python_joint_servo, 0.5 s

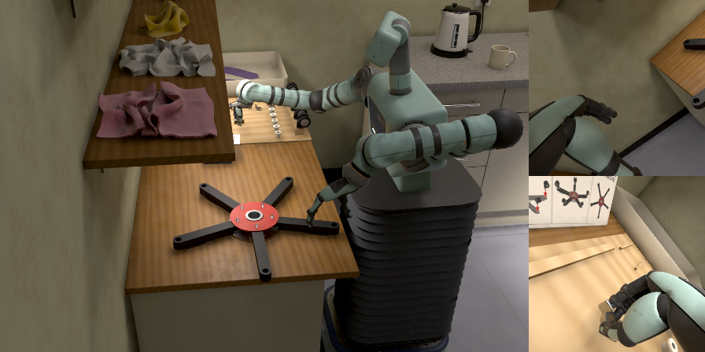R joints 31 51 -2 85 56 -123 119, 514 -543 65, 0 -1 -100, 20 -98 1, 9, tips 13 27 104, 21 49 106, 5 49 106. L joints 63 142 -57 125 -81 51 -173, 361 469 311, 0 0 -100, -98 -18 0, 81, tips 13 10 103, 18 -89 104, 3 -90 105. Torso joints 212. Base. Camera 628 1539 1123, -9 -84 -54, -99 10 0
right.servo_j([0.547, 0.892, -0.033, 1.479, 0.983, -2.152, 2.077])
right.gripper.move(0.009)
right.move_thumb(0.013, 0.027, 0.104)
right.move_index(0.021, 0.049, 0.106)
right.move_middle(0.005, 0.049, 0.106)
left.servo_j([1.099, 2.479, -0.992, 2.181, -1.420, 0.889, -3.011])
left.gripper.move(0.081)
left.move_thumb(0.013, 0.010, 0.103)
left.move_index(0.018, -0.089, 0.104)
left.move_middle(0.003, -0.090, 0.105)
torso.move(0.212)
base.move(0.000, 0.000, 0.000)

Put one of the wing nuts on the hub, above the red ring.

right.servo_j([0.593, 0.812, -0.026, 1.784, 1.197, -2.476, 2.126])
right.gripper.move(0.000)
right.move_thumb(0.014, 0.039, 0.101)
right.move_index(0.019, 0.042, 0.104)
right.move_middle(0.005, 0.043, 0.103)
left.servo_j([1.096, 2.477, -0.993, 2.182, -1.423, 0.886, -3.008])
left.move_middle(0.003, -0.089, 0.105)
